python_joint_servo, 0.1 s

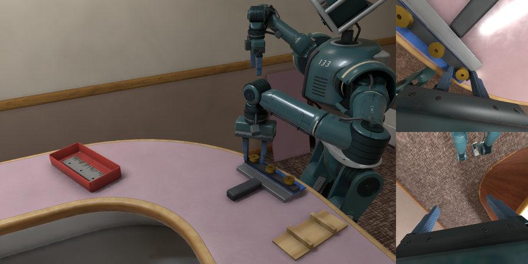R joints 129 52 -95 125 -55 97 -105, 304 -178 177, 0 0 -100, 0 100 0, 110. L joints 85 67 -74 117 -87 100 114, 397 292 46, 1 -1 -100, 90 -43 1, 40. Torso joints 465. Base. Camera 584 1175 590, -2 -89 -45, -100 5 -5
right.servo_j([2.257, 0.902, -1.651, 2.188, -0.956, 1.697, -1.832])
right.gripper.move(0.110)
left.servo_j([1.478, 1.161, -1.297, 2.034, -1.521, 1.748, 1.997])
left.gripper.move(0.040)
torso.move(0.465)
base.move(0.000, 0.000, 0.000)

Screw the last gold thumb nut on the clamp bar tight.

left.servo_j([1.472, 1.156, -1.290, 2.029, -1.522, 1.755, 2.377])
